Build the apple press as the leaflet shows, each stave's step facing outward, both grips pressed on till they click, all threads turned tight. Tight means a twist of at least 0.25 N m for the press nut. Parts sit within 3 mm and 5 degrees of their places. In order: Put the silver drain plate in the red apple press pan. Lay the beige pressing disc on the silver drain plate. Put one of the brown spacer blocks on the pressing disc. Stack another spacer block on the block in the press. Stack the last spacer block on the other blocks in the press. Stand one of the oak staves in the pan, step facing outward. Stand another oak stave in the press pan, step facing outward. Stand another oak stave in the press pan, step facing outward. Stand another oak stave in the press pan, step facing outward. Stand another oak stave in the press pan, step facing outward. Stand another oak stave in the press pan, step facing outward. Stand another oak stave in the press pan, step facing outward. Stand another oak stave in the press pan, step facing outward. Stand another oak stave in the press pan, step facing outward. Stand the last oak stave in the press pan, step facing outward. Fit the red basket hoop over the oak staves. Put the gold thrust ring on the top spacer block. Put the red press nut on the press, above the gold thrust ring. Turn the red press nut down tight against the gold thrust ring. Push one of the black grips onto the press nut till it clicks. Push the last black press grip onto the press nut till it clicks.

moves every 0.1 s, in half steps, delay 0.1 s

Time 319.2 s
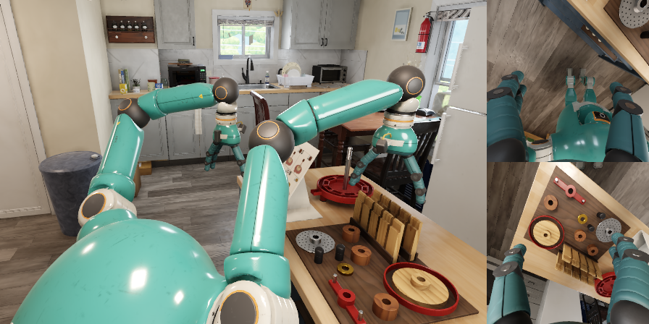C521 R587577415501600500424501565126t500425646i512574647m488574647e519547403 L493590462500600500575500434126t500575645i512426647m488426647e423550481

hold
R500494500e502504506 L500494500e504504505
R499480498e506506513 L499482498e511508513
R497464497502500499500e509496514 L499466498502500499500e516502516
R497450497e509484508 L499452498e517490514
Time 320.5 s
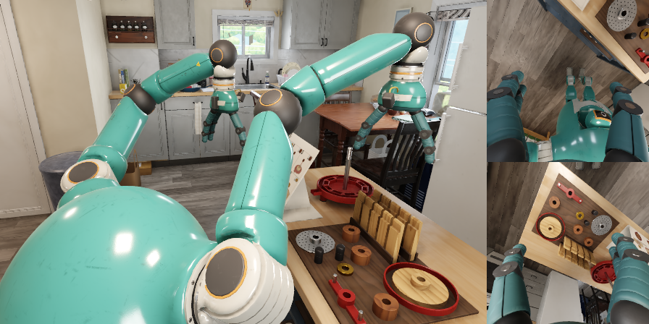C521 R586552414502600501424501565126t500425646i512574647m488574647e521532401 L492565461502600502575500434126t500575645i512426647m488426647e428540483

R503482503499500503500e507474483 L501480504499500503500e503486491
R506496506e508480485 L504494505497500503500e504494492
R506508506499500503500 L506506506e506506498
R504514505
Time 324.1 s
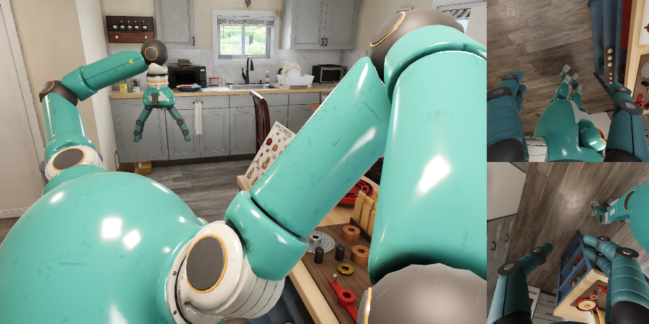C521 R527589273501600501428500569047t500468645i512532647m488532647e551502340 L444566474500600500600500498126t500575645i512426647m488426647e375537470

R459526404498502501500e549558371
R467522422e534556397
R477514447e518542431
R488506475e511524469
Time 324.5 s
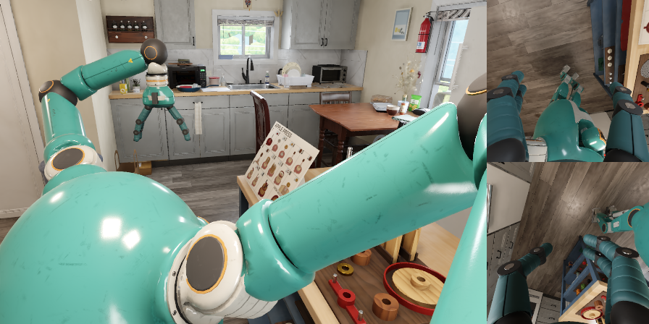C521 R519594254500600501428499570047t500468645i512532647m488532647e561513312 L444566474501600500600499498126t500575645i512426647m488426647e375537470

Re504506492
R500500500
hold
hold
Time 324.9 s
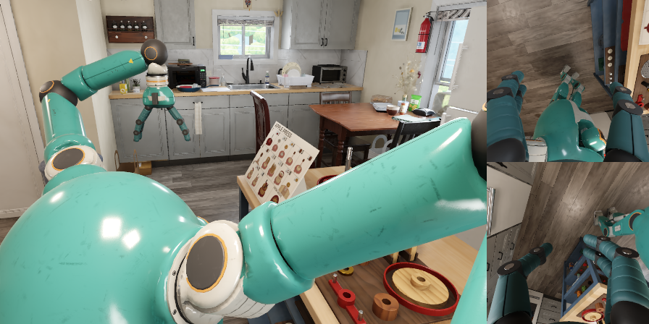C521 R518595252500600500428500570047t500468645i512532647m488532647e562516308 L444566474500600500600500498126t500575645i512426647m488426647e375537470

B504502504
B510505510
B518509517
R502498506498500501500 B526513523
R502498506 B533517530
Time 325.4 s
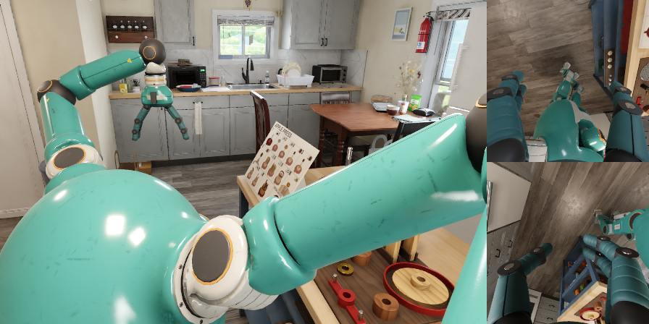C521 R522595258501600501427500568047t500468645i512532647m488532647e565516315 L442566478500600501600500500126t500575645i512426647m488426647e373537472

B538521536
B543524541
B549527546
B552529549
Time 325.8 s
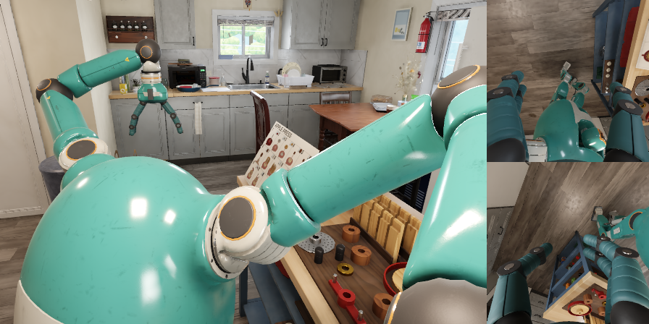C521 R536595284500600500420500560047t500468645i512532647m488532647e573516346 L434566494500600501599500511126t500575645i512426647m488426647e366537481

B556531553
B558532556
B560534558
B561534558
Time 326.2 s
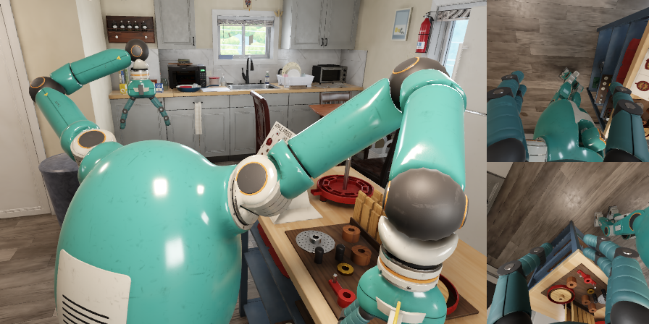C521 R552595326500600500411500546047t500468645i512532647m488532647e578516393 L418566517500600501596500527126t500575645i512426647m488426647e352537493

B562534558
B561534557
B558533556
B556531554
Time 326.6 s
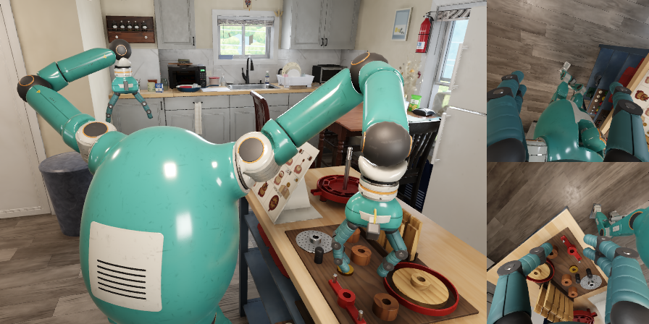C521 R562595375500600500405500530047t500468645i512532647m488532647e576516445 L396566539500600501590500543126t500575645i512426647m488426647e336537504

B552529550
B548527545
B544524541
B537520535
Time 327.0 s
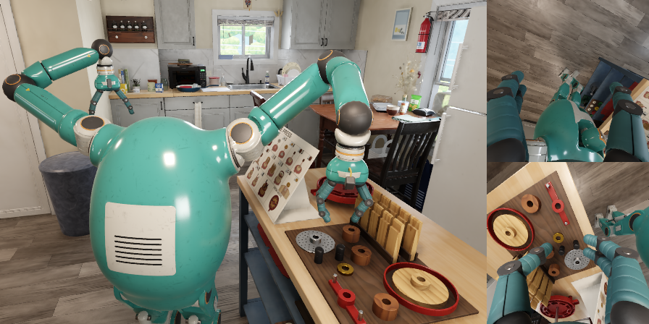C521 R563595417500600500401500515047t500468645i512532647m488532647e566516489 L373566554500600501582500557126t500575645i512426647m488426647e320537510

B531516530
B525513524
B518509517
B510505509
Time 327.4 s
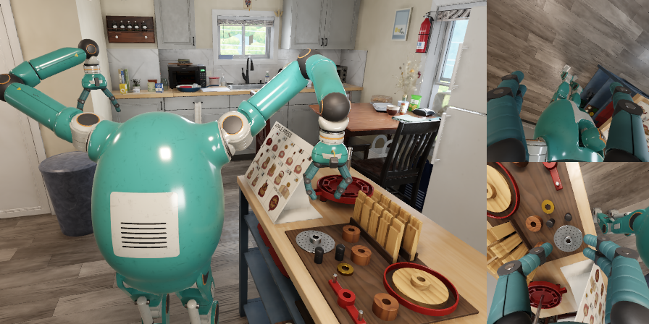C521 R560595443500600500400500505047t500468645i512532647m488532647e557516515 L359566562500600500577500564126t500575645i512426647m488426647e309537513

hold
hold
hold
hold
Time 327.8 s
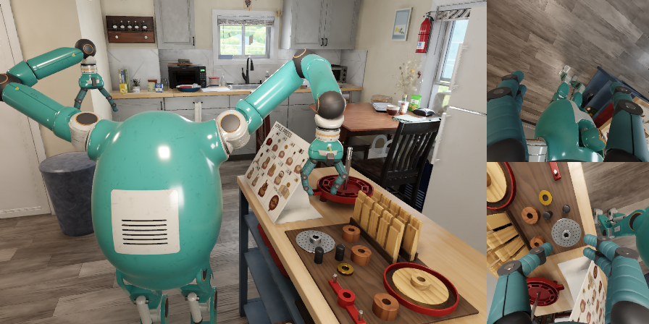C521 R560595447500600500400500504047t500468645i512532647m488532647e555516519 L356566563500600501576500565126t500575645i512426647m488426647e308537513

hold
R501508508
R505524515
R508552525
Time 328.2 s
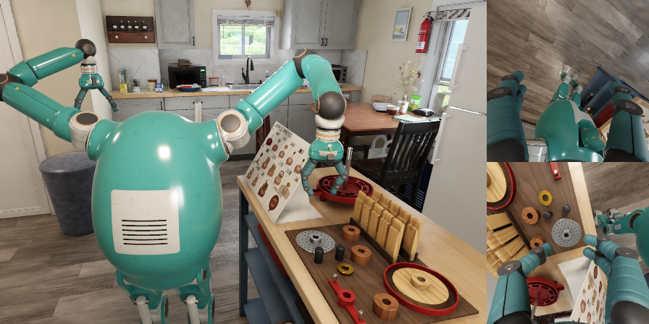C521 R560596448500600500400500504047t500468645i512532647m488532647e555516519 L356566563500600500576500565126t500575645i512426647m488426647e308537513

R508578531
R509592535e513518502
R509594535e521528502
R507582529e520524496
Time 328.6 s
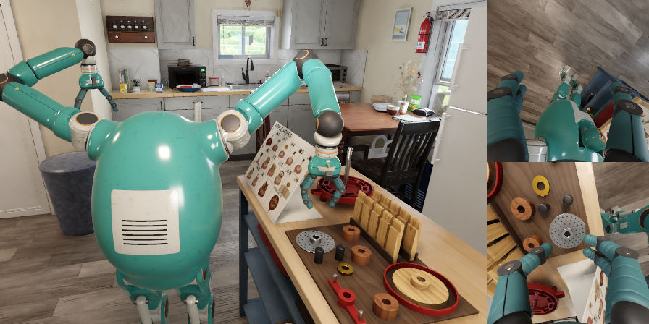C521 R562611455500600500400500504047t500468645i512532647m488532647e556518520 L356566563500600501576500565126t500575645i512426647m488426647e308537514

R505570522
R503554516
R501542510e514516491
R501522504e510514499
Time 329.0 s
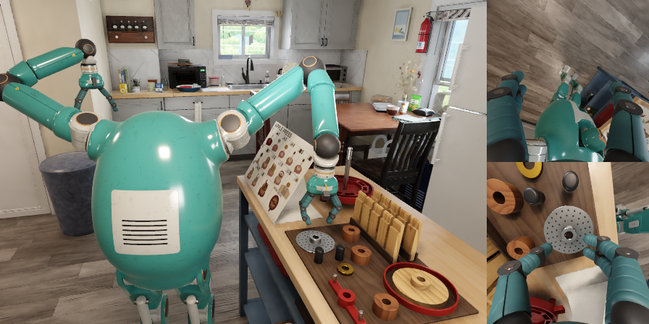C521 R563627460500600500400500504047t500468645i512532647m488532647e560522518 L356566563500600501576500565126t500575645i512426647m488426647e308537513

hold
hold
hold
hold
hold
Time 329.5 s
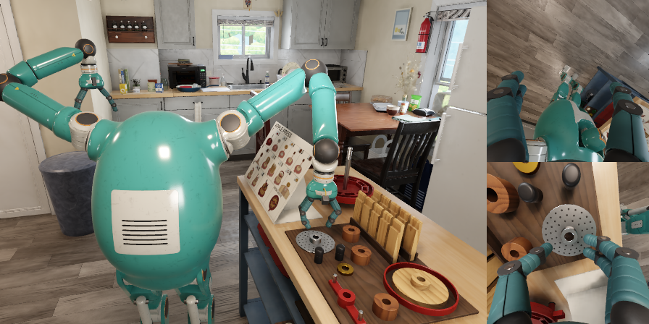C521 R563629460500600500400500504047t500468645i512532647m488532647e561524518 L356566563500600501576500565126t500575645i512426647m488426647e308537513

hold
hold
R501500497
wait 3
R499514503
R499532504
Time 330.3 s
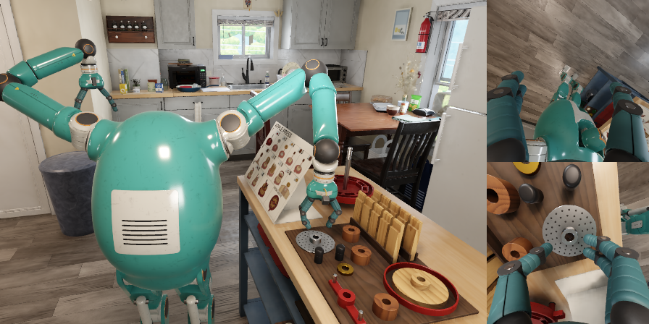C521 R563630460500600500400500504047t500468645i512532647m488532647e561524518 L356566563500600501576500565126t500575645i512426647m488426647e308537513

R499546503
R499550503t500504500i500496500m500496500
R500540500t500505500i500495500m500495500
R500528500t500505500i500495500m500495500
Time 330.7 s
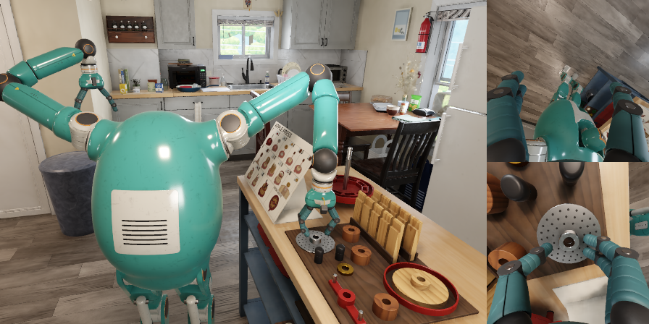C521 R563638461500600500400500504046t500468645i512531647m488531647e565528513 L356566563500600501576500565126t500575645i512426647m488426647e308537513

Rt500505500i500495500m500495500
Rt500505500i500495500m500495500
R500500500t500505500i500495500m500495500
Rt500505500i500495500m500495500
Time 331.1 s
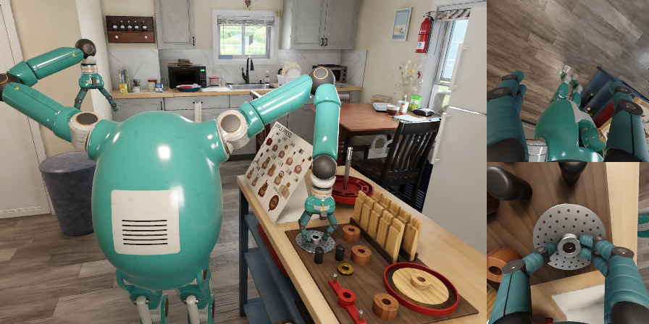C521 R563642461500600500400500504033t500475645i512525647m488525647e566529512 L356566563500600501576500565126t500575645i512426647m488426647e308537513

Rt500505500i500495500m500499500
Rt500505499i500496499m500495499
Rt500516494i500488496m500486496
Rt500521491i500484494m500482494
R500498500500498500500i500484494
R500486500t500521491i500483494m500481493
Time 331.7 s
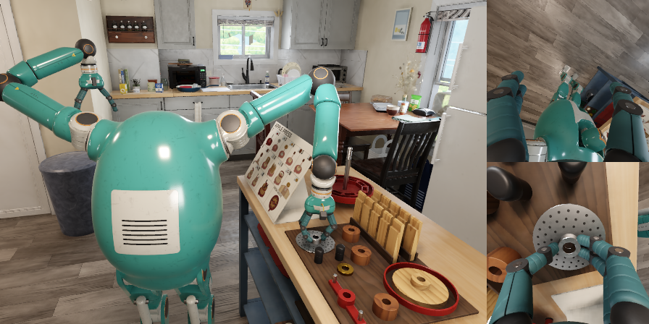C521 R563642461500600500400500504026t500479645i512521647m488523647e566530512 L356566563500600501576500565126t500575645i512426647m488426647e308537513

R503470501
R506458506498496501500e481482531
R512450513500490500500t500522491i500483494m500480493
R522440522500484500500t500525489i500481493m500478492
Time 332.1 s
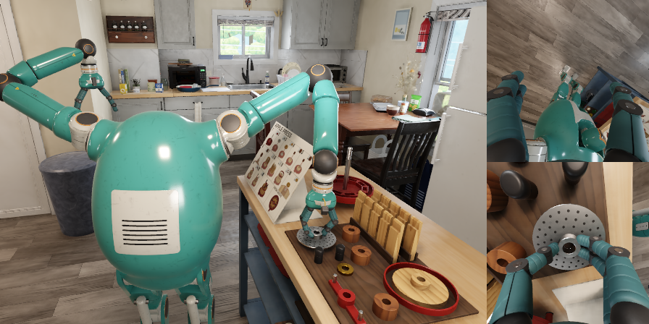C521 R563637461500600500400500502025t500479645i512520646m488522647e564527515 L356566563500600501576500565126t500575645i512426647m488426647e308537513

R529430531500478500500t500527487i500479492m500476491
R535422537500472500500t500529486i500478491m500475490
R539420542500468500500
R540420548500466500500
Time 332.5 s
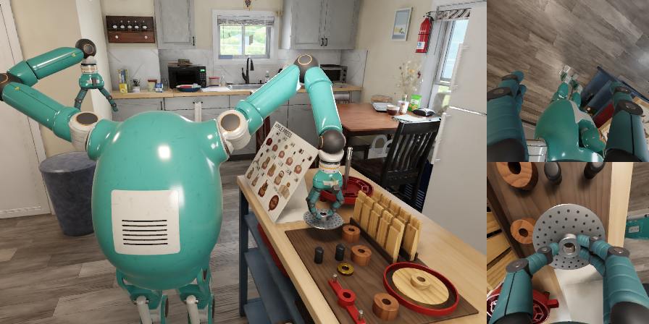C521 R569622467500600500401500486025t500479645i512520646m488522647e555520526 L356566563500600501576500565126t500575645i512426647m488426647e308537513

R540424552500466500500
R538430561500468500500
R535436571501466502500
R531444578503466501500
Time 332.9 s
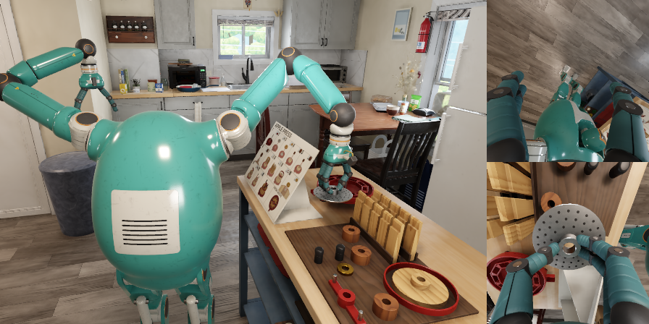C521 R578606479500600499408500461025t500480645i512520646m488522647e543515537 L356566563500600501576500565126t500575645i512426647m488426647e308537513

R529450583502466499500
R527454586500468500500
R527456590500468500500
R526458588502468499500
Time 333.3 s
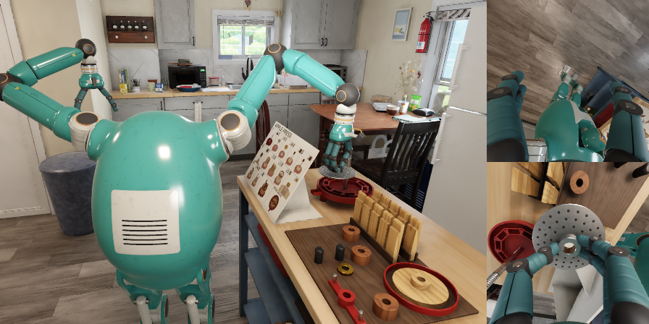C521 R584594497500600499421499439025t500480645i512520646m488522647e531512544 L356566563500600501576500565126t500575645i512426647m488426647e308537513

R526458588502468499500
R524462583502470499500
R522470577500472500500
R516486558500478500500
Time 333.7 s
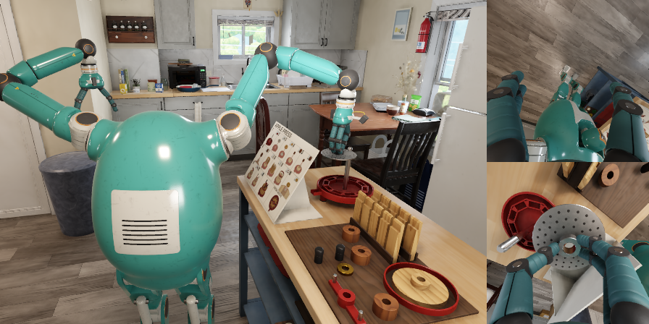C521 R590586516500600499438500422025t500480645i512520646m488522647e524512548 L356566563500600501576500565126t500575645i512426647m488426647e308537513

R512500536502486499500
R505504517
hold
R500498500500500500500
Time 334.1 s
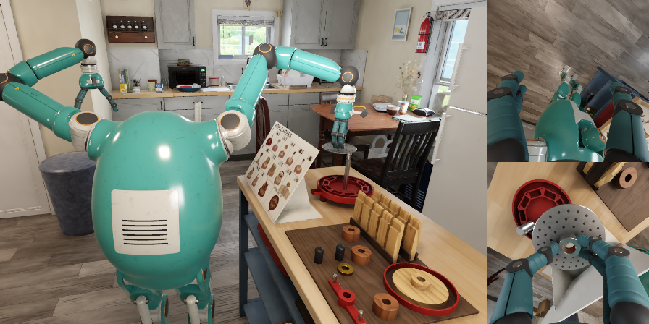C521 R593585525500600500447500415025t500480645i512520646m488522647e523512549 L356566563500600501576500565126t500575645i512426647m488426647e308537513

hold
hold
R512498513
R527498527
R543498543
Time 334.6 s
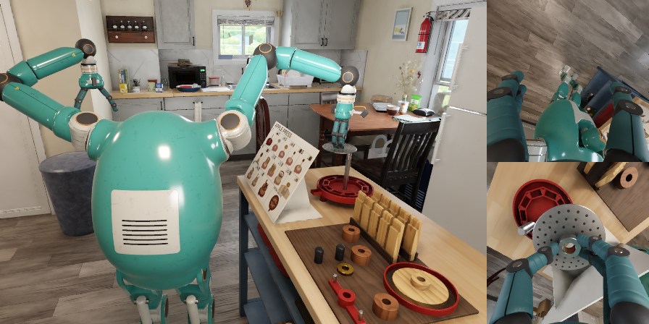C521 R594585527500600500447500415025t500480645i512520646m488522647e524513549 L356566563500600501576500565126t500575645i512426647m488426647e308537513

R555498554501500502500
R552498553
R543500543
R527504527
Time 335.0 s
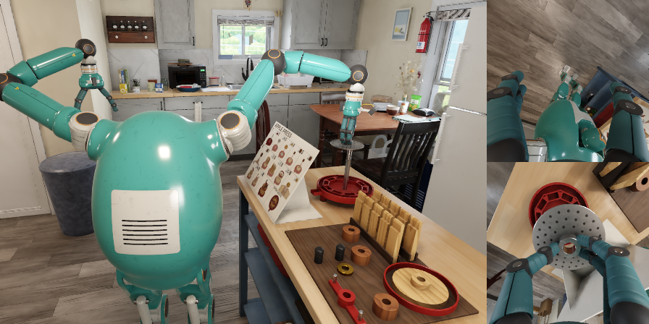C521 R604585537499600500447499415025t500480645i512520646m488522647e532518549 L356566563500600501576500565126t500575645i512426647m488426647e308537513

R515508514
R504512507
R501516502
R500516500
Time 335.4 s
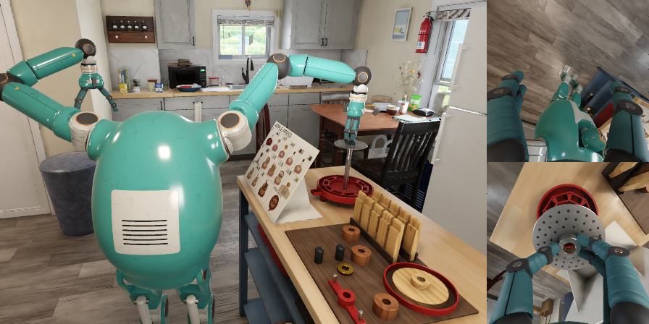C521 R608587541499600500447499415025t500480645i512520646m488522647e535521549 L356566563500600501576500565126t500575645i512426647m488426647e308537513

R500514500
hold
hold
R499498498
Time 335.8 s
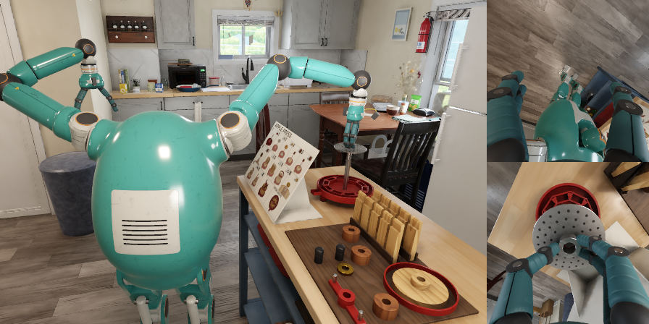C521 R608590541499600500447500415025t500480645i512520646m488522647e536522550 L356566563500600501576500565126t500575645i512426647m488426647e308537513

hold
R500500500
R500514500
R500530500501500502500
R501540497506500513500
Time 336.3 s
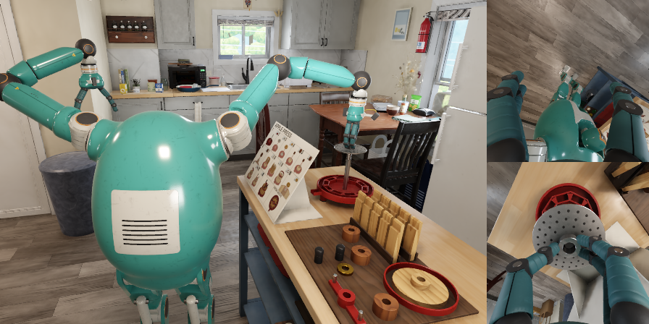C521 R608591541499600500447500415025t500480645i512520646m488522647e536522550 L356566563500600501576500565126t500575645i512426647m488426647e308537513

R503544497514498523500
R505546496517500526500
R503546497517500528500
R503546497517500528500
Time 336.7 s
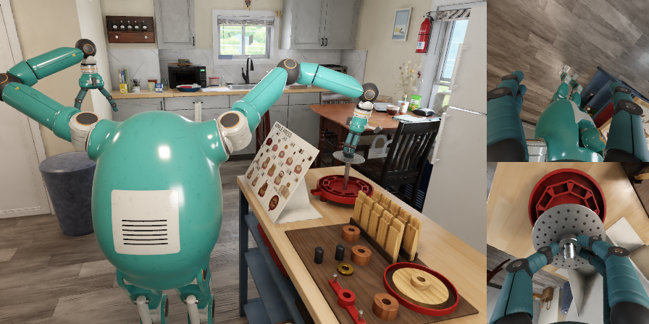C521 R609601541485599508448499415025t500480645i512520646m488522647e546526545 L356566563500600501576500565126t500575645i512426647m488426647e308537513

R503550497517500528500
R501560497512500517500
R499568498506502506500
R497572499i500480493
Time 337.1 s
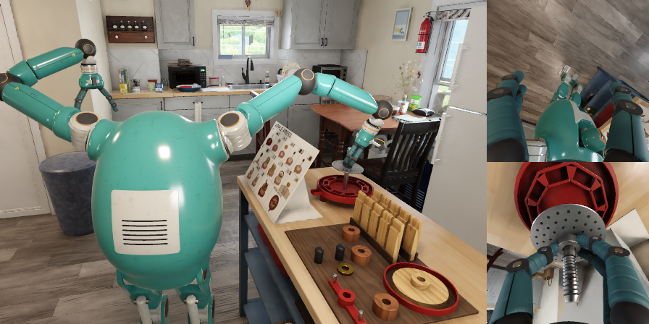C521 R609612541468593518448499415024t500479645i512519645m488522647e558533536 L356566563500600501576500565126t500575645i512426647m488426647e308537513

R497572499
R499568498
R500560500
R500542500
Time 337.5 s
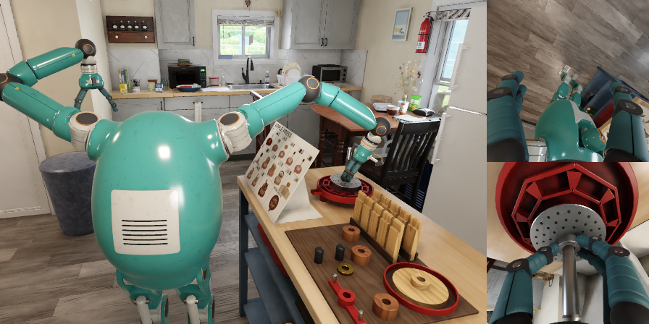C521 R609627541468593519447499415024t500479645i512519645m488522647e562540535 L356566563500600501576500565126t500575645i512426647m488426647e308537513

R500526500
hold
hold
hold
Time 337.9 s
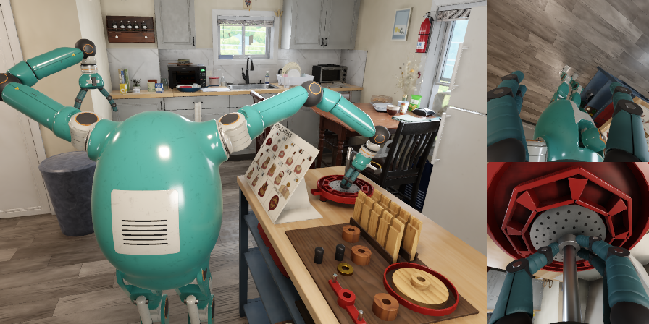C521 R609633541468593519447499415024t500479645i512519645m488522647e563543535 L356566563500600501576500565126t500575645i512426647m488426647e308537513

R499502498t500522490i500485495m500480492
Rt500508498i500495499m500493498
Rt500499500i500501500m500501500
Rt500498500i500502500m500502500
